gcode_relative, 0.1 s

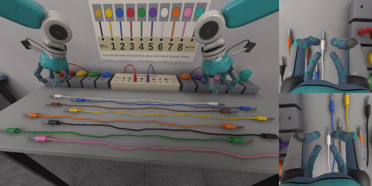R 483 -298 86, -5 -51 -86, -61 69 -38, 34, tips 0 -24 123, 23 0 123, 0 23 123, -23 0 123. L 532 356 84, 4 51 -86, 72 58 38, 34, tips 0 24 123, 24 0 123, 0 -24 123, -24 0 123. Base. Head 0 35. Camera 165 0 278, 82 0 -57, 0 -100 0

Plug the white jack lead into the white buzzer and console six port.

T1 G91 G1 X-0.1 Y-0.2 Z-9.5 A-0.6 B0.6 C0.5 S33.5
T2 G91 G1 X-0.2 Y2.9 Z-9.6 A1.1 B0.4 C-0.7 S34.2
